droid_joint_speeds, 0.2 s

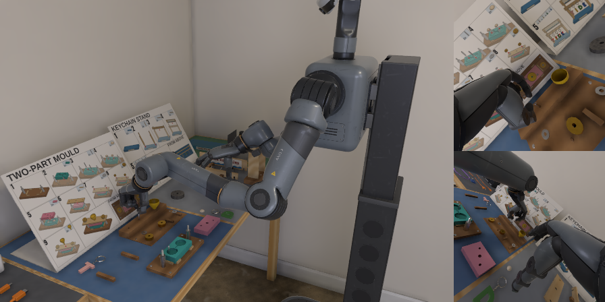R joints 30 16 -78 112 -16 -75 67, 409 162 142, 25 14 -96, 85 44 29, 96, tips 17 -13 122, 29 106 123, 6 107 125, -18 107 121. L joints 6 31 -4 96 35 -59 -5, 591 352 58, 5 -1 -100, -97 22 -5, 3, tips 17 -32 107, 25 -60 109, 6 -43 75, -13 -40 66. Torso joints 723. Camera -160 1156 682, 43 -83 -36, -89 -46 1

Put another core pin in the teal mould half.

[0.00, 0.00, 0.01, -0.01, 0.01, 0.01, 0.00, 0.00, 0.000, 0.000, 0.000, 0.000, 0.000, 0.000, 0.000, 0.000, 0.000, 0.000, 0.000, 0.000, 0.04, -0.03, -0.04, -0.12, -0.02, 0.07, -0.03, 0.97, 0.000, 0.000, 0.000, 0.000, 0.000, 0.000, 0.000, 0.000, 0.000, 0.000, 0.000, 0.000, 0.000]
